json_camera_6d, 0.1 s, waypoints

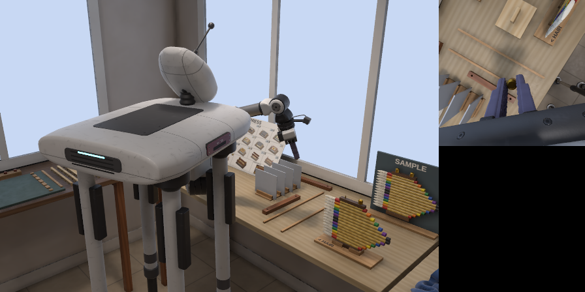R 311 36 1650, 35 90 28, -11 34 -93, 15. Base. Camera 1665, -1 -94 -33
{"arm": {"position": [0.311, 0.036, 1.650], "rotation": [0.931, -0.292, -0.218, -0.114, 0.337, -0.935], "gripper": 0.015}, "base": [0.000, 0.000, 0.000]}

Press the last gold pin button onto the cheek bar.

{"arm": {"position": [0.342, 0.056, 1.595], "rotation": [0.933, -0.318, -0.167, -0.053, 0.339, -0.939], "gripper": 0.000}, "base": [0.000, 0.000, 0.000]}
